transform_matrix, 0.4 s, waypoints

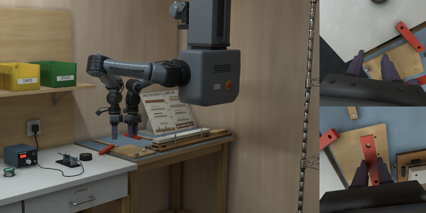R 468 95 992, 0 0 -100, -1 -100 0, 24. L 404 283 1026, 1 0 -100, 77 -64 1, 42. Base. Camera -1492 1838 1588, 70 -70 -16, -71 -71 1
right matrix: 1.000 -0.011 0.002 0.468 -0.011 -1.000 -0.002 0.095 0.002 0.002 -1.000 0.992; gripper: 0.024
left matrix: 0.642 0.767 0.006 0.404 0.767 -0.642 -0.003 0.283 0.001 0.007 -1.000 1.026; gripper: 0.042
base: 0.000 0.000 0.000

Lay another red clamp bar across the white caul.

right matrix: 1.000 -0.011 -0.004 0.443 -0.011 -1.000 -0.003 -0.029 -0.004 0.003 -1.000 1.031; gripper: 0.000
left matrix: 0.335 0.942 0.001 0.453 0.941 -0.335 0.039 0.255 0.037 -0.012 -0.999 1.013
